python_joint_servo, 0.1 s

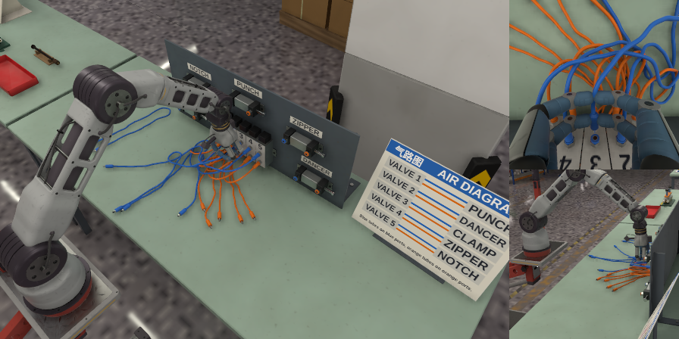R joints 2 42 88 0 44 -92, 938 -20 92, 10 0 -99, 0 100 0, 0, tips 18 -7 129, 18 8 129, -18 11 131, -18 -11 131. Torso joints 402. Base. Camera 278 -740 1089, 50 45 -74, 65 -76 -2
arm.servo_j([0.032, 0.728, 1.537, 0.007, 0.773, -1.606])
arm.gripper.move(0.000)
arm.move_thumb(0.018, -0.007, 0.129)
arm.move_index(0.018, 0.008, 0.129)
arm.move_middle(-0.018, 0.011, 0.131)
arm.move_ring(-0.018, -0.011, 0.131)
torso.move(0.402)
base.move(0.000, 0.000, 0.000)

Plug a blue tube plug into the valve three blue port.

arm.servo_j([0.031, 0.757, 1.474, 0.005, 0.836, -1.614])
arm.move_thumb(0.018, 0.006, 0.120)
arm.move_index(0.018, -0.013, 0.114)
arm.move_middle(-0.018, -0.014, 0.114)
arm.move_ring(-0.018, 0.014, 0.113)
